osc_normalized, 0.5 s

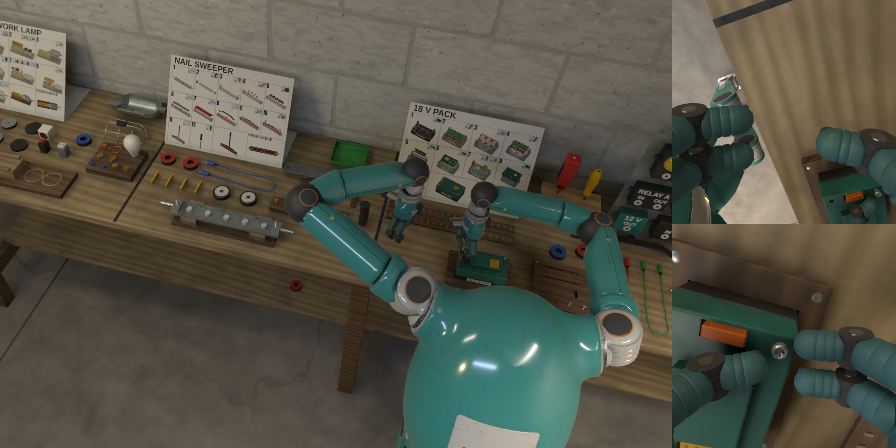R 417 90 68, 0 1 -100, 95 31 0, 14, tips 0 -18 129, 12 13 131, -12 13 130. L 343 282 173, 0 0 -100, 93 -37 0, 33, tips 0 26 129, 12 -24 131, -12 -24 131. Base. Camera -786 299 1485, 64 10 -76, 22 -97 6

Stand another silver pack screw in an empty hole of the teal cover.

[-0.028, -0.107, 0.208, -0.003, 0.003, -0.061, 0.74, 0.000, 0.011, -0.001, 0.000, 0.021, 0.000, 0.000, 0.023, 0.007, 0.000, 0.000, 0.000, 0.000, 0.000, 0.000, 0.46, 0.000, 0.000, 0.000, 0.000, 0.000, 0.000, 0.000, 0.000, 0.000, 0.000, 0.000, 0.000]
